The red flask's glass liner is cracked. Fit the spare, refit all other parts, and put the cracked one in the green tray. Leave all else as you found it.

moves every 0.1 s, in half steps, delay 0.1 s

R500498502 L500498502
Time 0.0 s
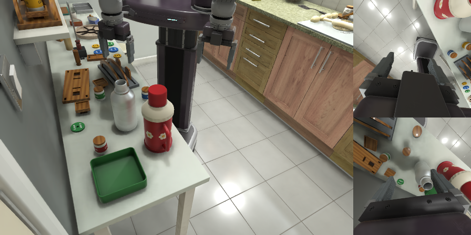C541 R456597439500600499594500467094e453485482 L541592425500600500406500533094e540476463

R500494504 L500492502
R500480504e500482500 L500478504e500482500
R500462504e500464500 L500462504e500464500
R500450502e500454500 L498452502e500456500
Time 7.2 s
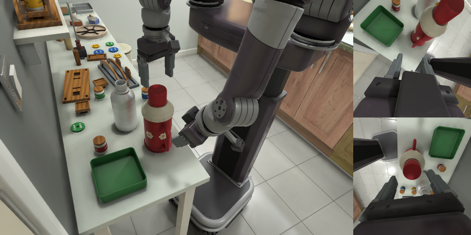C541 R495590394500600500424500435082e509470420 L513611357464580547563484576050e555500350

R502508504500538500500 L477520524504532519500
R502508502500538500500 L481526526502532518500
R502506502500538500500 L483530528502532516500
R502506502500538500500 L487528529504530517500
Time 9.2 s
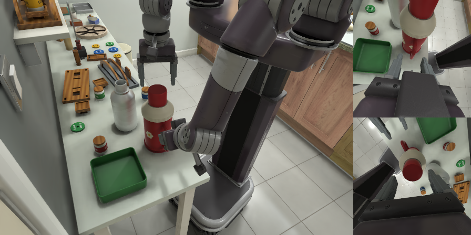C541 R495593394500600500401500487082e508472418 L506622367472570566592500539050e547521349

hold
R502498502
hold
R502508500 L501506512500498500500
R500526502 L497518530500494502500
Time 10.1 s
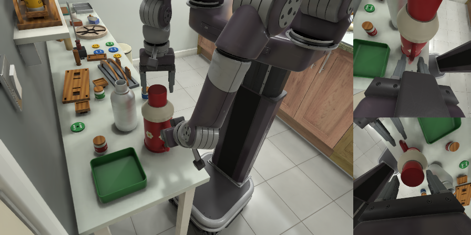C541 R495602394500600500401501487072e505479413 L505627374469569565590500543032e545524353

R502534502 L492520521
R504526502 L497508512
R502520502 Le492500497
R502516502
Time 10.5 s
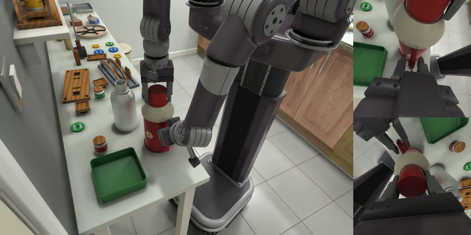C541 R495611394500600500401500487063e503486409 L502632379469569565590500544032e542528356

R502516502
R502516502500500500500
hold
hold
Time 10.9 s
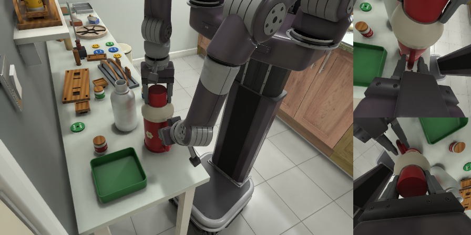C541 R495611394499600500401499487063e503486409 L503632380469569565590500544032e542528356

R502516502500500498488 L500498500500500500468
L500498500
hold
hold
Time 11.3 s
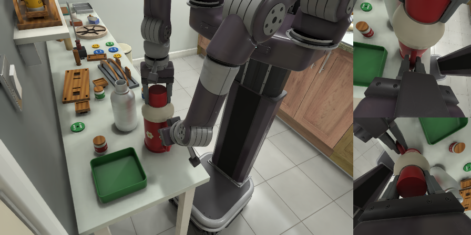C541 R495611394500600499401500487060e503486409 L503632379468569565590500544018e542528356

hold
hold
R502516502502490500500
R502516502502478500500
R502516502500458498500
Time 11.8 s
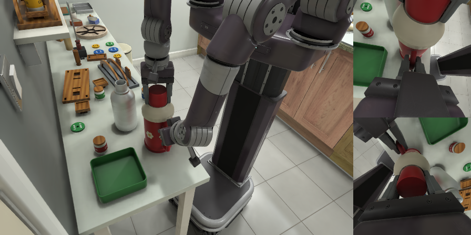C541 R495611394500600500401499486060e503486409 L503632379468569565590500544018e542528356

R502516502500438498500
R502516502502414500500
R502516502502396500500
R502514502500390498500
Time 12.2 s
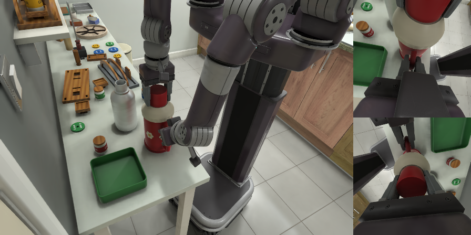C541 R495611394499600499415499447060e503486409 L503632379468569564590500545018e542528356

R502514502500390498500
R504512502502388500500
R504510500502388500500
R504510502500390498500
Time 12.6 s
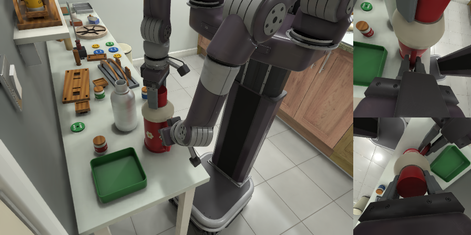C541 R494610393499600499480499402060e503486408 L503632379468569565590500544018e542528356

R504508502500390498500
R504506502502390500500
R504504502500390498500
R504504502500390498500
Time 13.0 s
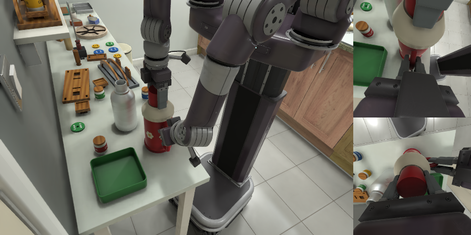C541 R495610393500600499565500424060e503486408 L503632379468569565590500544018e542528356

R506502503500390500500
R506500503500388500500
R504500504502390498500
R504498504502390498500
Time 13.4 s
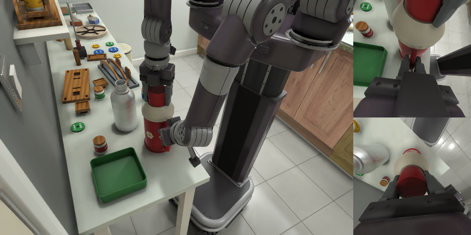C541 R495610393500600499599500485060e503485408 L503632379469569565590500544018e542528356

R506498505500390500500
R504498504500390498500
R504498504502390498500
R504498504502390500500
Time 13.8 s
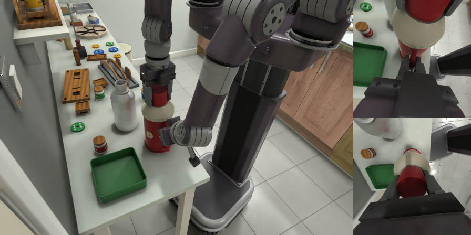C541 R495610393500600499572501569060e503485408 L503632379469570565590500544018e542528356

R504498504500390498500
R501498506500392498500
R501498506502392500500
R502498504502392500500e502500504
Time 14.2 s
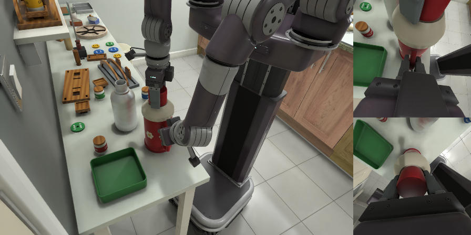C541 R495610394500600499509501600060e503485408 L503632379469570565590500543018e542527356

R502498504502394498500
R502498504500406498500
R502498504500426500500
R502498504502458500500
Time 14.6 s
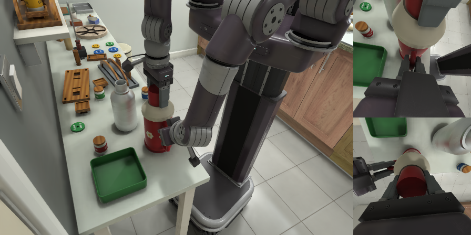C541 R495610394500600499432500574060e503485409 L503632379469570565590500543018e542528356

hold
R502498502500498500500
hold
hold
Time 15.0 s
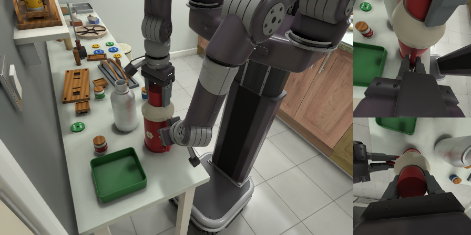C541 R495610394500600499424500565060e503485409 L503632379469570565590500543018e542528356

R502498502500500500512
hold
hold
hold
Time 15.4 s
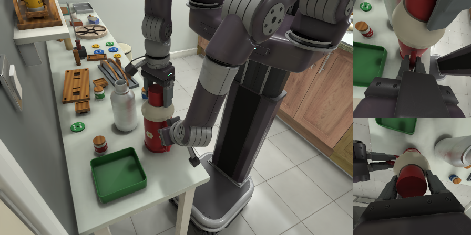C541 R495610394500600500424500565072e503485409 L503632379469570565590500544018e542528356

R500498500500506500500
R500496502500532500500
R500496502500562500500
R502496502500586500500
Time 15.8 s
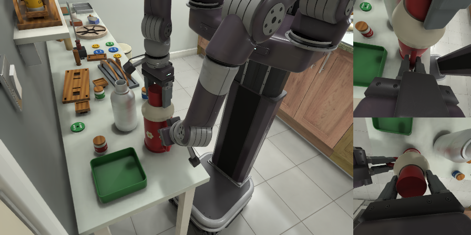C541 R495609394500600500435500576072e503485409 L503632379469570565590500544018e542528356

R502494500500598500500
R502494500502604500500
R500494500502606500500
R500496502500606502500
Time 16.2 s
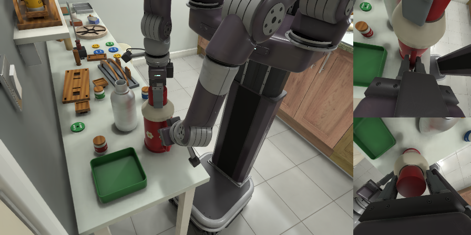C541 R495608394500600500513500599072e503484409 L503632379469570565590500544018e542528356

R502496502500606502500
R502494500500606500500
R502494500500606500500
R502494500502606500500
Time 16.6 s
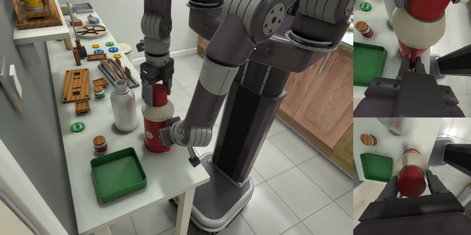C541 R495607394500600499579500561072e504483410 L503632379469570565590500544018e542528356

R502494502502606500500
R500494502500606500500
R502496502500606502500
R502496500500606502500
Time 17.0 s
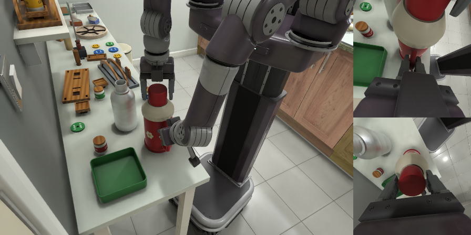C541 R495607394500600500600500496072e504482410 L503632379469570565590500544018e542528356

R502494500500606500500
R502496502500606500500
R500498502500602500500
R502498500500588500500
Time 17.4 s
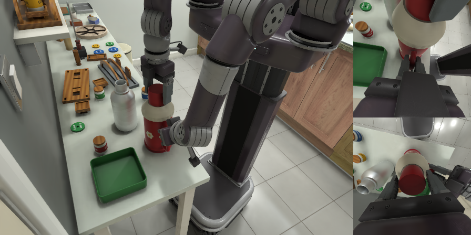C541 R495606394500600500561500420072e504482411 L503632379469570565590500544018e542528356

R502498500500570500500
R502498500500546500500
R500500502500524500500
hold
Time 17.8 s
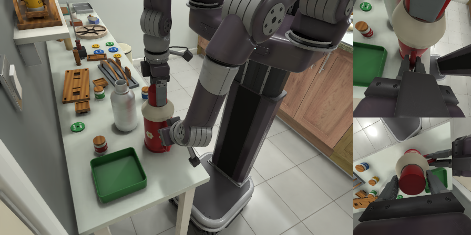C541 R495606394500600500527500404072e504482411 L503632379469570565590500544018e542528356

R502498502500502500500
R502498502500500500478
hold
hold
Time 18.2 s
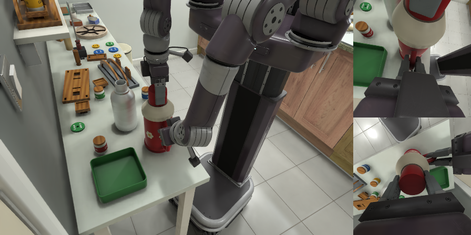C541 R495606394500600500526500404060e504482411 L503632379469569565590500544018e542528356

hold
R502498502500496500500
R502498502500472500500
R502498502500444500500
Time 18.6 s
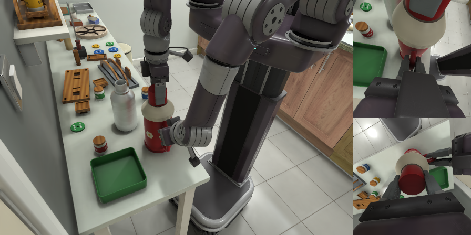C541 R495606394500600500534500406059e504482411 L503632379469569565590500544018e542528356

R502498502500418500500
R502498502500402500500
R502498502500394498500
R502498502500392498500
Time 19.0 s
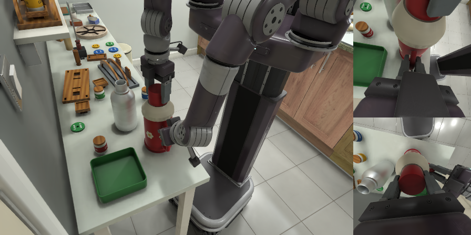C541 R495606394500600500580500441059e504482411 L503632379469569565590500544018e542528356

R502498502498392498500
R502498502500392498500
R504498502500392498500
R504498502500392498500
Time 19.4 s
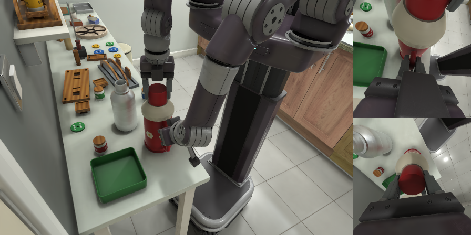C541 R495606394499600500598501517059e504482411 L503632379469569565590500544018e542528356

R504498502500392498500
R504498502500392496500
R504498502502392496500
R504498502502392498500
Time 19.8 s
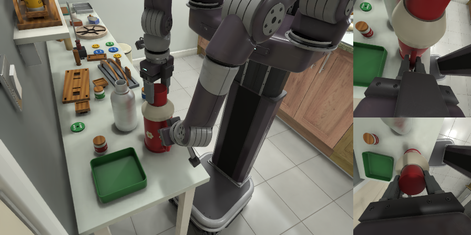C541 R495606394499600499556501583059e505482411 L503632379469569565590500544018e542528356

R504498502502392498500
R504498504502392498500
R502498504502392498500
R502498504502394498500
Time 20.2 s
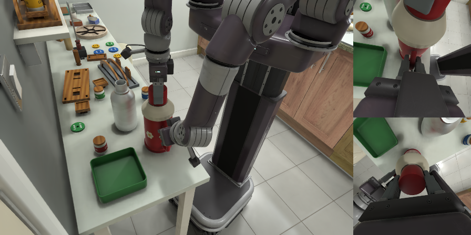C541 R495606394499600499479501598059e505481411 L503632379469569565590500543018e542528356

R504498504502408498500
R504498504504426498500
R502498504504456498500
hold
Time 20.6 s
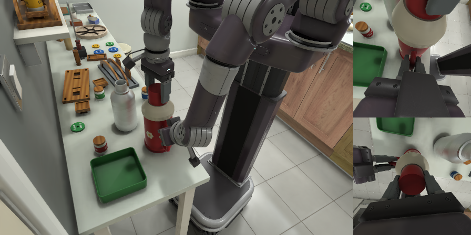C541 R495605393500600499426501567059e504481411 L503632379469569565590500543018e542528356

hold
R502498504502500500500
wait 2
R502498504502500500513
hold
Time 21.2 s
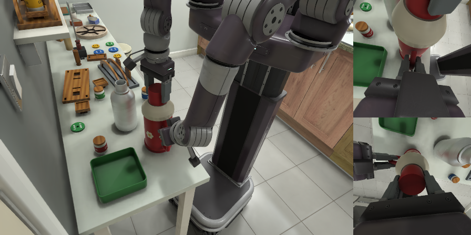C541 R495605394500600499424501565059e504481411 L503632379469569565590500544018e542528356

R502498502
R502498500502500500500
R502500500502506500500
R500498500500532500500
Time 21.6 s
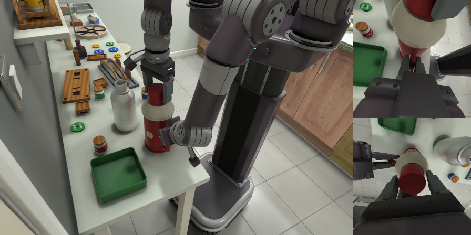C541 R495605394500600500424500565072e504481411 L503632379469569565590500544018e542528356

R500496502500560500500
R502498502500584500500
R502498502500598500500
R502498500500606502500
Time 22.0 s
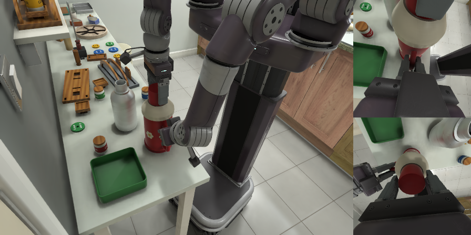C541 R495605394500600500473500596072e504481411 L503632379469569565590500544018e542528356

R502498502502608502500
R502500502502606500500
R500500500500604500500
R500498500500606500500
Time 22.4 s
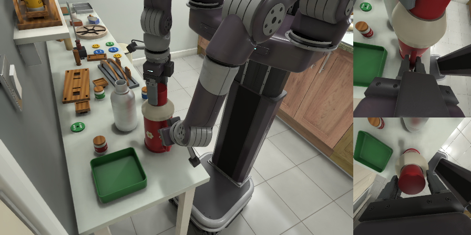C541 R495605394500600500541500591072e504481411 L503632379469569565590500544018e542528356

R502498502500606502500
R502498502500606502500
R502498500500606500500
R502498500500606500500
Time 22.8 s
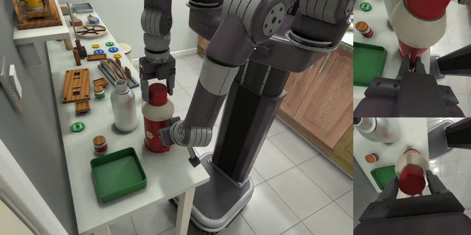C541 R495605394500600500597500526072e505481411 L503632379469569565590500544018e542528356

R502500502500606500500
R502500502500606500500
R500498502500606500500
R500498500502604500500
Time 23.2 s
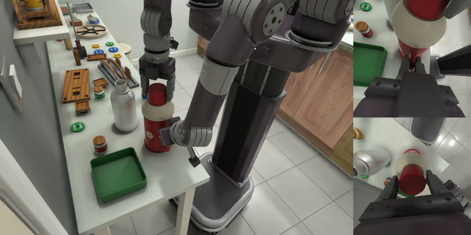C541 R495605394500600500591500458072e504481411 L503632379469569565590500544018e542528356

R502498500502602500500
R502498500500590502500
R502498502500572502500
R502498502500546500500
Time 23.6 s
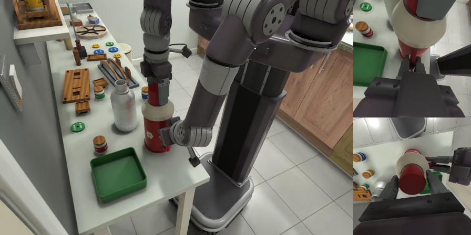C541 R495605394500600500542500409072e504481411 L503632379469569565590500544018e542528356

R502498502500522500500
R500498500500508500500
R502500500
hold
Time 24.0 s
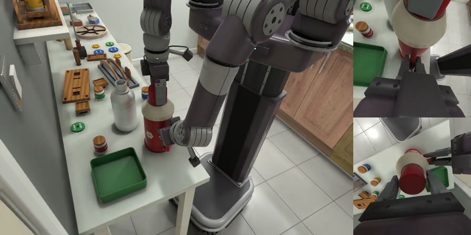C541 R495605394500600500527500404072e505481411 L503632379469569565590500544018e542528356

R502498502498500500478
hold
hold
hold
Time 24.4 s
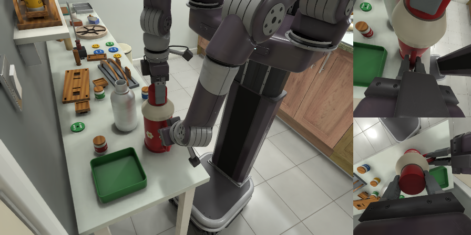C541 R495605394500600500527500404060e504481411 L503632379469569565590500544018e542528356

R502500502500496500500
R502498502500472500500
R502498502500444500500
R502498502500420500500
R502498502500402500500
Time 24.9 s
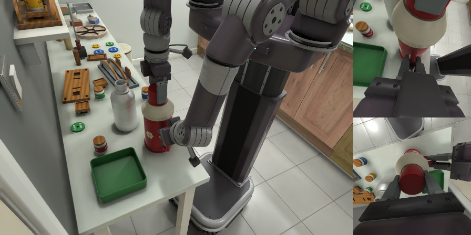C541 R495605394500600500546500411060e504481411 L503632379469569565590500544018e542528356

R502498502500394500500
R502498502500392500500
R502498502500392500500
R502498502500392498500
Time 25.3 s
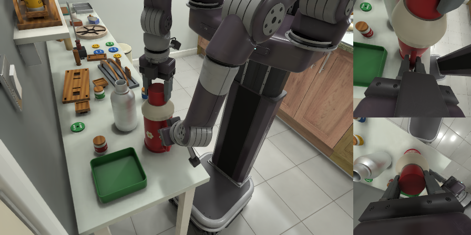C541 R495605394500600500597500477060e505481411 L503632379469569565590500544018e542528356

R502498502500392498500
R502498502500392498500
R504498502500392498500
R504498502500392498500
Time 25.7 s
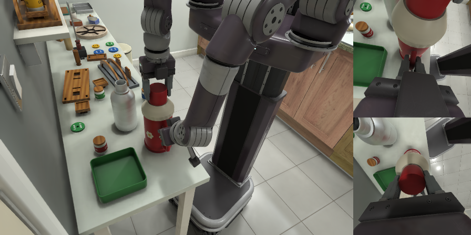C541 R495605394499600500589501546060e505481411 L503632379469569565590500544018e542528356

R504496502500392498500
R504496502500392498500
R504496502500392498500
R504496502502392498500
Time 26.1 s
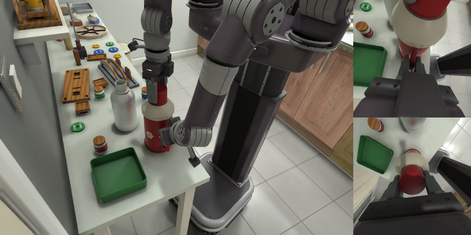C541 R495605394499600499519501598060e505481412 L503632379469569565590500543018e542528356

R504494502502392498500
R504494502502394498500
R502492504502408498500
R502492504502428498500
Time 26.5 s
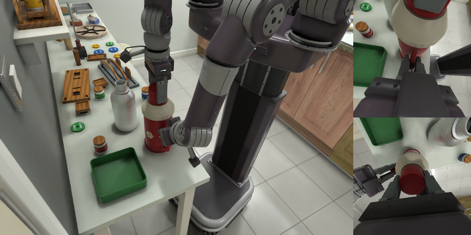C541 R495605393499600499451500587060e505481412 L503632379469569565590500543018e542528356

R502496502500458498500
R502498502500484500500
hold
hold
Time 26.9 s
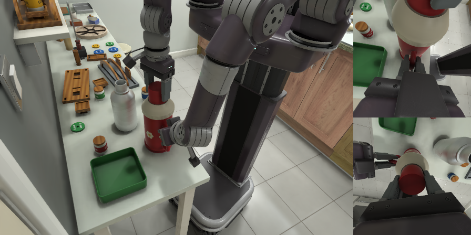C541 R495604394500600500424500565060e505480412 L503632379469569565590500543018e542528356

R502474502500506500500
R502448502502512500500
R502428502502516500500
R502422504500520500500
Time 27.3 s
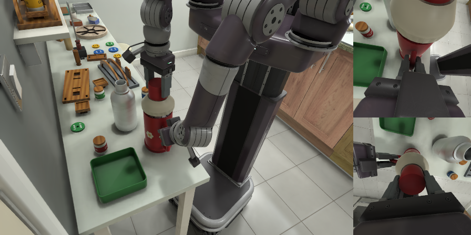C541 R495599394499600500427500568060e507476415 L503632379469569565590500543018e542528356

R506430523500522500500
R509446549500522498500
R503478579500522498500
R497512598502522500500
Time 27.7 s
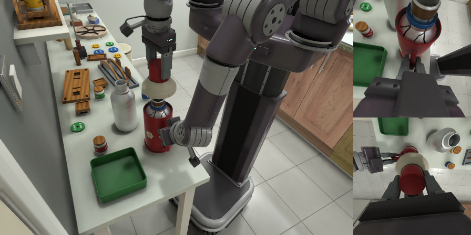C541 R496584399500600499438500578060e511465426 L503632379469569565590500543018e542528356

R489538599502522500500
R480554592500522500500
R473564586502522502500
R467572577502522502500
